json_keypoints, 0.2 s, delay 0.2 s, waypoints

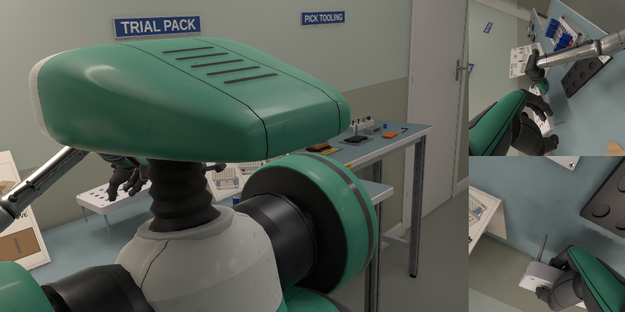R 733 -429 134, 96 -23 14, 15 5 -99, 12, tips 17 30 124, 21 51 125, 4 64 126, -13 67 121, -28 57 110. L 511 -175 215, 55 13 -83, -22 97 0, 32, tips 15 -24 124, 24 -71 126, 6 -70 125, -10 -41 66, -21 -39 60. Base. Camera -295 261 529, 70 -66 -27, -70 -71 -6
{"right": {"points": [617.3, -400.8, 117.2, 730.4, -429.5, 149.7, 735.3, -428.0, 117.8], "thumb": [17.4, 30.4, 124.2], "index": [21.1, 51.4, 124.8], "middle": [4.1, 64.2, 125.7], "ring": [-12.7, 66.6, 121.2], "little": [-27.7, 56.9, 109.7]}, "left": {"points": [445.4, -190.1, 313.6, 505.6, -149.7, 214.6, 517.2, -200.2, 214.6], "thumb": [15.1, -23.5, 124.4], "index": [23.8, -70.7, 125.8], "middle": [5.8, -69.9, 125.3], "ring": [-9.9, -40.6, 66.4], "little": [-21.0, -39.2, 59.8]}, "base": [0.0, 0.0, 0.000]}

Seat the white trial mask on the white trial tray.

{"right": {"points": [652.2, -399.8, 108.9, 767.3, -428.6, 129.4, 769.6, -426.5, 109.6], "thumb": [24.5, 54.5, 115.2], "index": [20.1, 44.7, 121.4], "middle": [4.7, 54.1, 121.4], "ring": [-12.4, 61.2, 120.3], "little": [-28.8, 52.0, 108.6]}, "left": {"points": [445.4, -189.5, 314.9, 505.3, -149.1, 215.6, 516.8, -200.1, 215.5], "thumb": [15.3, -23.6, 124.4], "index": [23.8, -71.0, 125.7], "middle": [5.8, -70.0, 125.3], "little": [-20.7, -39.2, 59.9]}, "base": [0.0, 0.3, 0.000]}
